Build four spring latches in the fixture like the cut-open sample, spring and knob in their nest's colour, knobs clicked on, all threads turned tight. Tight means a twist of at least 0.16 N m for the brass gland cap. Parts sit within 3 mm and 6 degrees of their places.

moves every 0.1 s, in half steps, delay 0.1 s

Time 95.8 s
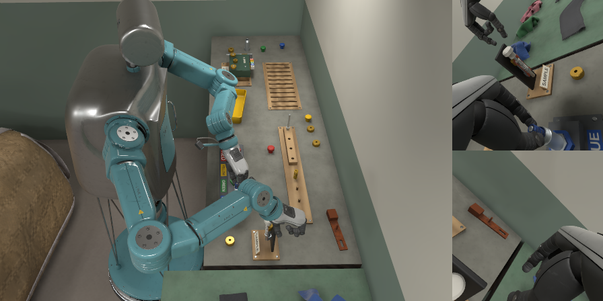C545 R542742413499600500600501500024t515520626i515575627m506543581e457691372 L508758472503600497439505579002t516466625i516443625m507455562e496723565

Rt501471497i505525497m499558538
Ri506515497m502544517
Rm503526502
Rm502511499
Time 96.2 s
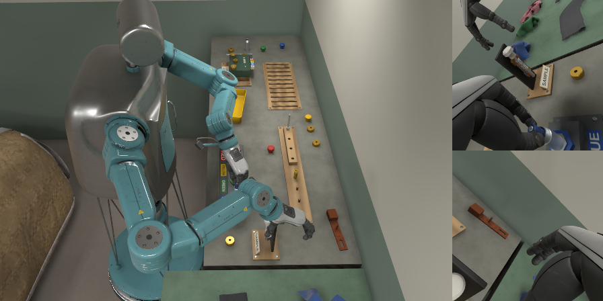C545 R542742413499600500600501500096t515489623i522605625m505598626e457691372 L508758472503600497439505579002t516466625i516443625m507455562e496723565

hold
hold
hold
R500482500t500510502i500494501m500494500 L500500500500498500500t501494498i501506498
R500464500t500516502i500488501m500489500 L500500500500496500500t501500500i500501500
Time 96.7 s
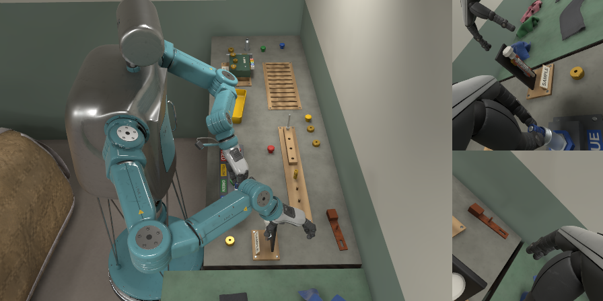C545 R542742413499600500600501500096t515488623i523605625m507606625e457691372 L508758472503600497439505579002t516466625i516443625m507455562e496723565

R500456500t499515501m500488500 Lt500501500i500499500
R498464500t499511500i500494499m500488500 L500496500t500501500i500498500
R500476500t500509499i501494499m500488500 L500478500t500502500i500498500
Rt500511500i500491500m500488500 L500458504t500503500i500497500
